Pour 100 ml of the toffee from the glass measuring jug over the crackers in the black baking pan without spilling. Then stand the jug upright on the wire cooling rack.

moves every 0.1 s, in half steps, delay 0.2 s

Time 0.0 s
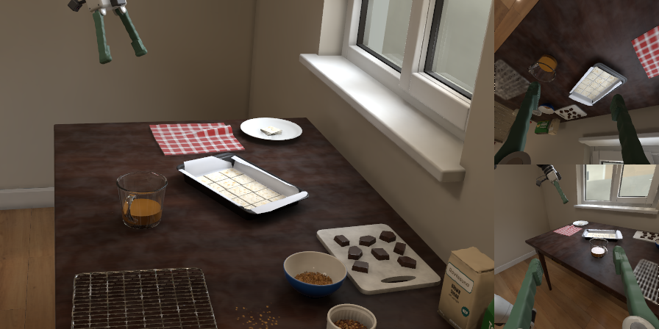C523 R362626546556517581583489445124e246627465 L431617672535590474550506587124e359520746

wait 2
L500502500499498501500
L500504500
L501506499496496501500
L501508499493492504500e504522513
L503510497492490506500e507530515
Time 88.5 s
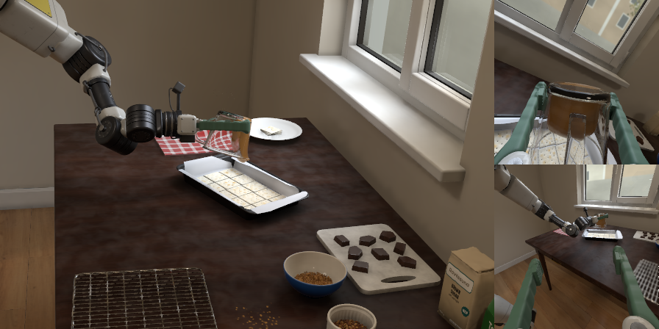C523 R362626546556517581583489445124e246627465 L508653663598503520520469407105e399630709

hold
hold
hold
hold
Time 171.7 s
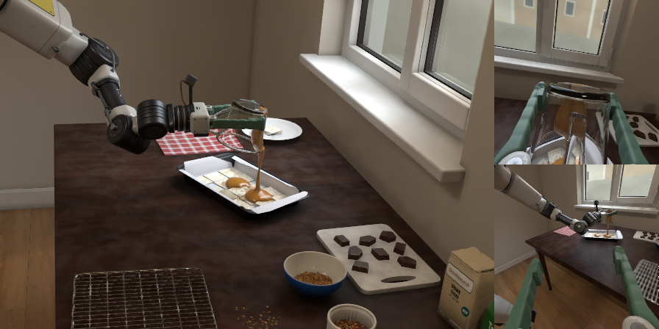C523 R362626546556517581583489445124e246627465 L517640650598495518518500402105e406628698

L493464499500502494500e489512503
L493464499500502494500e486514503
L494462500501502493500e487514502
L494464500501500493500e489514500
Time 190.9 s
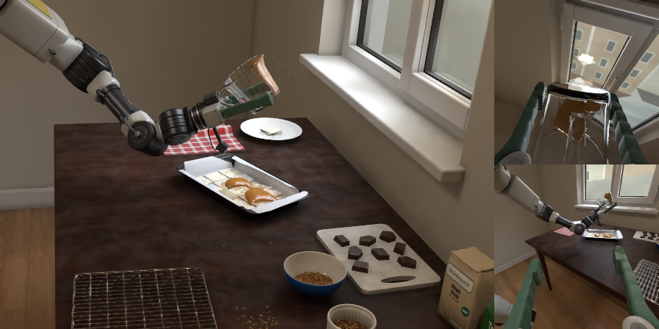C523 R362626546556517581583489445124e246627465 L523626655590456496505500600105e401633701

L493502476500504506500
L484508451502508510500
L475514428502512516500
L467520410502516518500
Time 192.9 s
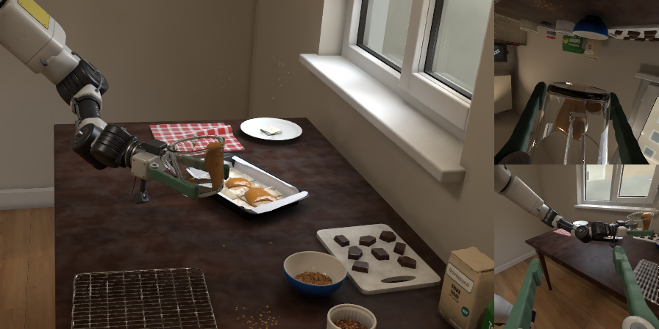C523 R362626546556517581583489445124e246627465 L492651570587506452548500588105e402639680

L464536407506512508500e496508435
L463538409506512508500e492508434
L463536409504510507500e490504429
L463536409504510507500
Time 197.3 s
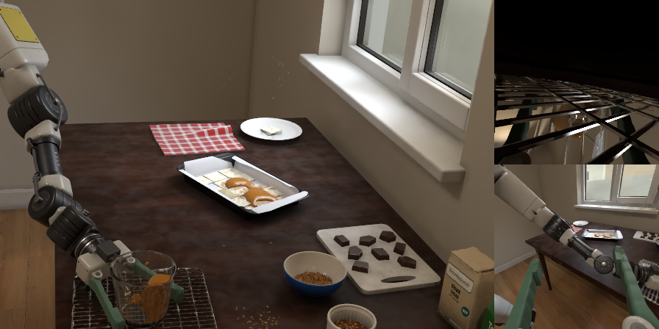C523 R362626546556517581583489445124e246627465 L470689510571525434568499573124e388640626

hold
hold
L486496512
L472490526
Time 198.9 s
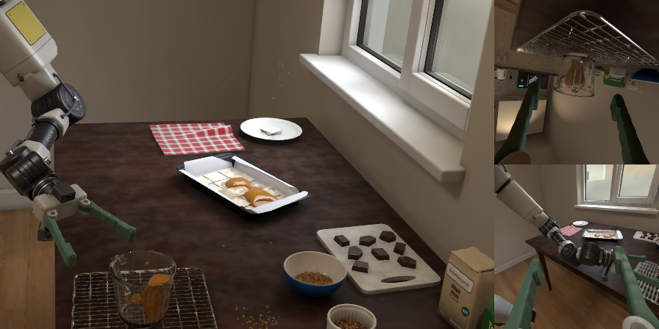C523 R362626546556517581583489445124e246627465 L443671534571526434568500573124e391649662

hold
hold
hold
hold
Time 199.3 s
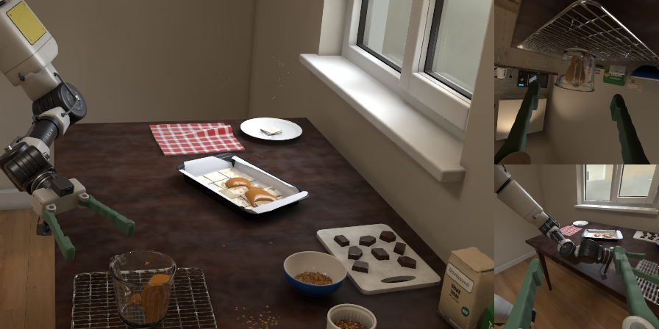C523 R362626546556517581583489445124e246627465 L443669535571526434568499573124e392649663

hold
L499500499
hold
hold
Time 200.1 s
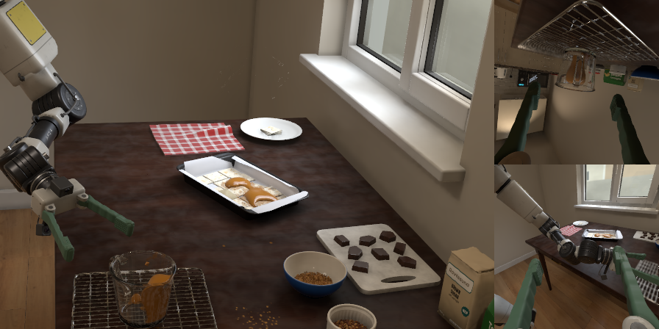C523 R362626546556517581583489445124e246627465 L443669535571525434568499573124e391649662

hold
hold
hold
hold
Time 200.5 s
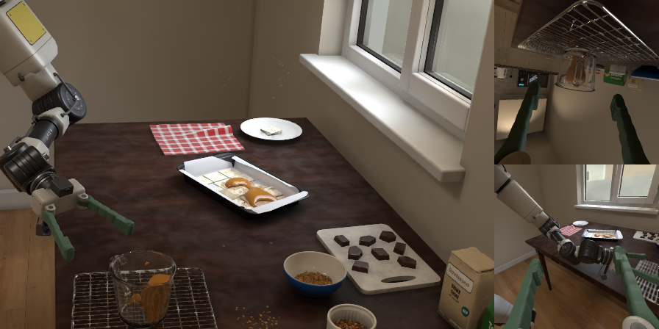C523 R362626546556517581583489445124e246627465 L443669535571525434568499573124e391649662

hold
hold
hold
hold
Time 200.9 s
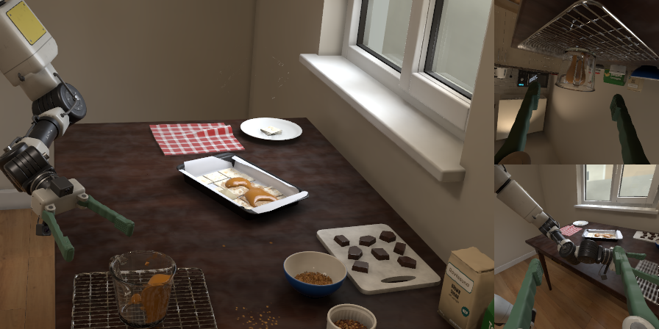C523 R362626546556517581583489445124e246627465 L443669535571525434568499573124e391649662

hold
hold
hold
hold
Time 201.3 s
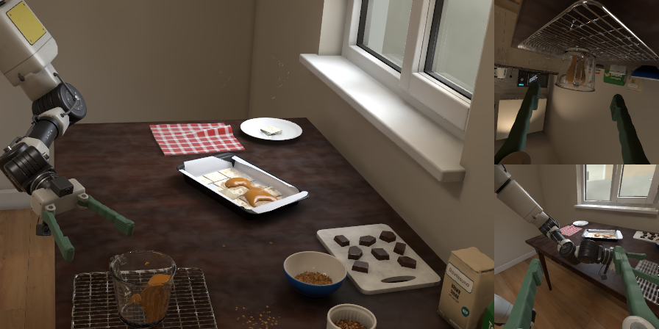C523 R362626546556517581583489445124e246627465 L443669535571525434568499573124e391649662

hold
hold
hold
hold
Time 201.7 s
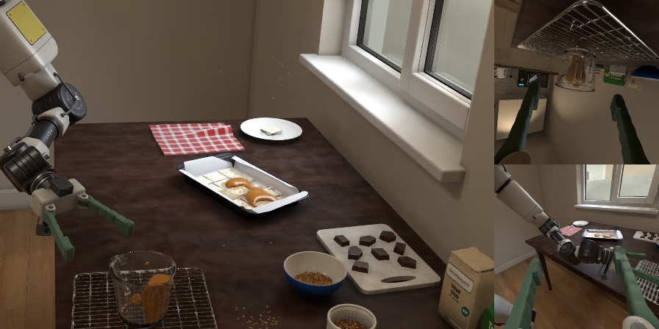C523 R362626546556517581583489445124e246627465 L443669535571525434568499573124e391649662

hold
hold
hold
hold
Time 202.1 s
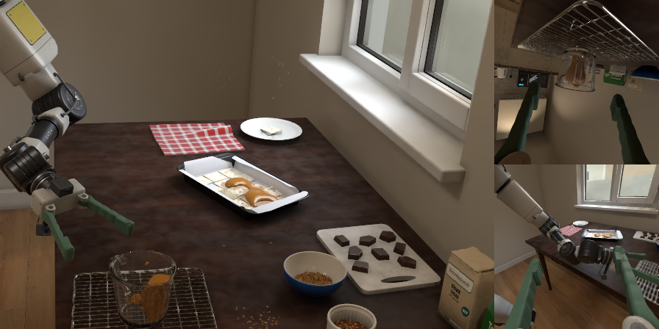C523 R362626546556517581583489445124e246627465 L443669535571525434568499573124e391649662

hold
hold
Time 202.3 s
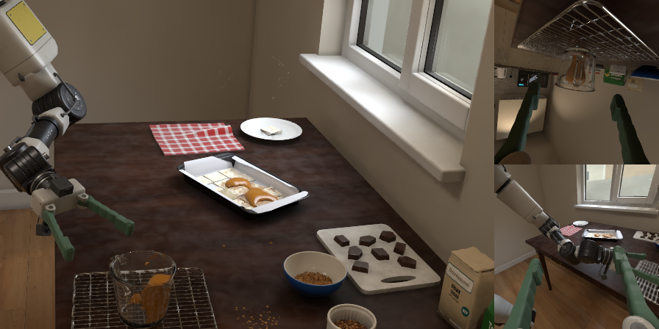C523 R362626546556517581583489445124e246627465 L443669535571525434568499573124e391649662

hold
hold
hold
hold
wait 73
done
